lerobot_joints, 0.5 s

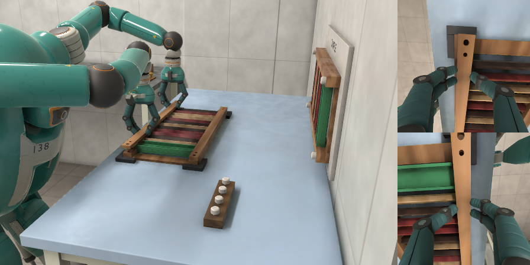R joints 110 -5 -68 76 -98 95 103, 304 236 51, 0 0 -100, -100 1 0, 21, tips 0 -19 145, 12 19 146, -12 19 146. L joints 112 125 -110 113 -81 73 7, 312 536 50, -1 0 -100, 100 -1 -1, 21, tips 0 19 146, 12 -19 146, -12 -19 146. Torso joints 433. Base. Camera 724 -796 458, -21 91 -35, 97 23 1
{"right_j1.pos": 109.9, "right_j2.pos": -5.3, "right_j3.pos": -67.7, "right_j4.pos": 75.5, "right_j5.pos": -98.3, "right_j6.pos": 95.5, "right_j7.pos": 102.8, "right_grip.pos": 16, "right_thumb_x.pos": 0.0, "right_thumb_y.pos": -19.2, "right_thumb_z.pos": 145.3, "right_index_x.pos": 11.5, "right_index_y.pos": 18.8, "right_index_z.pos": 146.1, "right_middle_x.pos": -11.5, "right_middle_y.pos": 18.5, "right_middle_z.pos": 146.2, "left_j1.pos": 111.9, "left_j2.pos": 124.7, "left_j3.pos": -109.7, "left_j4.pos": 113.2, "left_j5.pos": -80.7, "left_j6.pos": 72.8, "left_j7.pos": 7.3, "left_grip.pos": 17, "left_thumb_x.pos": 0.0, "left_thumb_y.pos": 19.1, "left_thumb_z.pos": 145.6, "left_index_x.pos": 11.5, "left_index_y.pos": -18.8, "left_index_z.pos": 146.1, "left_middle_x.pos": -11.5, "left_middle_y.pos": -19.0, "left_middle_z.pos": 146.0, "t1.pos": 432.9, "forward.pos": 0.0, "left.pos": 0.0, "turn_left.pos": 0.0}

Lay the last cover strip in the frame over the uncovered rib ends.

{"right_j1.pos": 109.2, "right_j2.pos": -5.6, "right_j3.pos": -68.5, "right_j4.pos": 75.1, "right_j5.pos": -98.9, "right_j6.pos": 94.7, "right_j7.pos": 102.4, "right_grip.pos": 5, "right_thumb_x.pos": 0.0, "right_thumb_y.pos": -5.4, "right_thumb_z.pos": 140.2, "right_index_x.pos": 11.5, "right_index_y.pos": 8.2, "right_index_z.pos": 142.4, "right_middle_x.pos": -11.5, "right_middle_y.pos": 8.0, "right_middle_z.pos": 142.5, "left_j1.pos": 111.0, "left_j2.pos": 123.8, "left_j3.pos": -110.7, "left_j4.pos": 112.7, "left_j5.pos": -80.7, "left_j6.pos": 71.1, "left_j7.pos": 7.3, "left_grip.pos": 5, "left_thumb_x.pos": 0.0, "left_thumb_y.pos": 5.8, "left_thumb_z.pos": 141.1, "left_index_x.pos": 11.5, "left_index_y.pos": -9.2, "left_index_z.pos": 143.1, "left_middle_x.pos": -11.5, "left_middle_y.pos": -6.8, "left_middle_z.pos": 141.4, "t1.pos": 432.8, "forward.pos": 0.1, "left.pos": 0.1, "turn_left.pos": 0.0}
